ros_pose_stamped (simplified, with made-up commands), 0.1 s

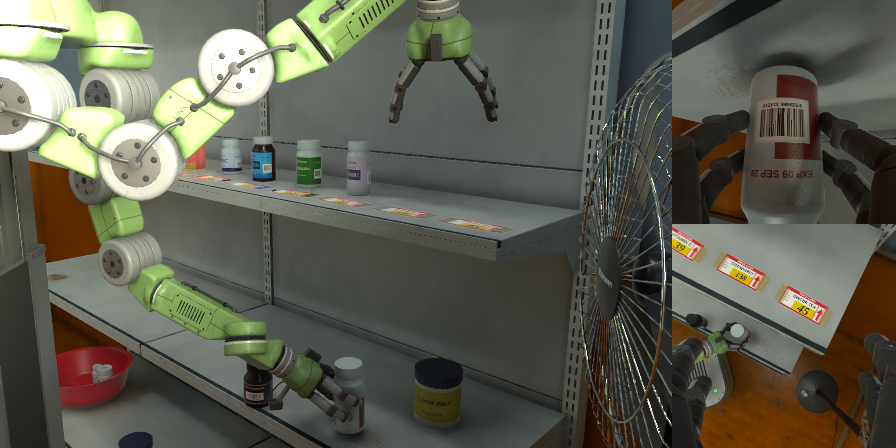R 658 -47 654, 16 44 -89, 96 -28 3, 126, tips 18 -74 147, 18 74 147, -18 74 147, -18 -74 147. L 515 116 73, 76 21 -62, -27 96 0, 51, tips 18 33 147, 18 -34 147, -18 -35 146, -18 34 147. Camera 480 -1010 688, 1 98 -22, 100 -1 0
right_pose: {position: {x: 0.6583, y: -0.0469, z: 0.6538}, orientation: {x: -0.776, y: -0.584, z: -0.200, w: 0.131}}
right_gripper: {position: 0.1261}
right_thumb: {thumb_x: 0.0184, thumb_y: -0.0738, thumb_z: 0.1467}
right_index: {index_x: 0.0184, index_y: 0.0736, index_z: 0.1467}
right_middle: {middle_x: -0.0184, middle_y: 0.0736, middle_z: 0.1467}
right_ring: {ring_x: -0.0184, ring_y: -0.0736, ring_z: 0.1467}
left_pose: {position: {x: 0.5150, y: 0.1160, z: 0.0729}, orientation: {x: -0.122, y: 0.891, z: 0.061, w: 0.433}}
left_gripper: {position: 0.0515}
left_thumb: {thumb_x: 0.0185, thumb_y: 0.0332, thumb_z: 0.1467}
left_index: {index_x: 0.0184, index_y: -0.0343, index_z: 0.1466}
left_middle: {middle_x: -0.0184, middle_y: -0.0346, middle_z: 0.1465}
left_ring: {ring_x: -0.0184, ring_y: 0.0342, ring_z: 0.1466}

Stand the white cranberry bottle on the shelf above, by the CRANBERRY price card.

right_pose: {position: {x: 0.6578, y: -0.0469, z: 0.6539}, orientation: {x: -0.775, y: -0.584, z: -0.200, w: 0.130}}
left_pose: {position: {x: 0.5056, y: 0.1062, z: 0.1072}, orientation: {x: -0.122, y: 0.891, z: 0.061, w: 0.434}}
left_gripper: {position: 0.0368}
left_thumb: {thumb_x: 0.0184, thumb_y: 0.0262, thumb_z: 0.1457}
left_index: {index_x: 0.0184, index_y: -0.0242, index_z: 0.1450}
left_middle: {middle_x: -0.0184, middle_y: -0.0240, middle_z: 0.1450}
left_ring: {ring_x: -0.0184, ring_y: 0.0239, ring_z: 0.1451}
